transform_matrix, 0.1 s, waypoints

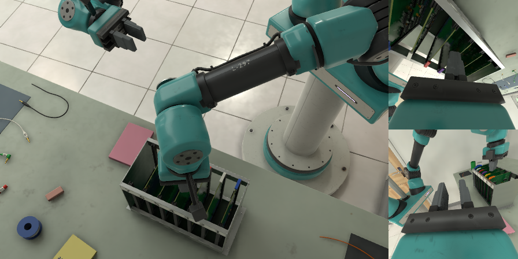R 671 -200 284, -29 95 13, 95 30 -7, 26. L 772 124 193, 1 0 -100, 85 -53 1, 0. Camera 938 376 922, -31 -40 -86, -79 61 0
right matrix: 0.110 0.950 -0.293 0.671 -0.104 0.304 0.947 -0.200 0.989 -0.073 0.132 0.284; gripper: 0.026
left matrix: 0.533 0.846 0.013 0.772 0.846 -0.533 -0.005 0.124 0.003 0.013 -1.000 0.193; gripper: 0.000

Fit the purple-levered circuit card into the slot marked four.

right matrix: 0.104 0.950 -0.295 0.672 -0.110 0.306 0.946 -0.200 0.988 -0.066 0.137 0.284
left matrix: 0.536 0.844 0.004 0.772 0.844 -0.536 0.000 0.123 0.002 0.004 -1.000 0.173
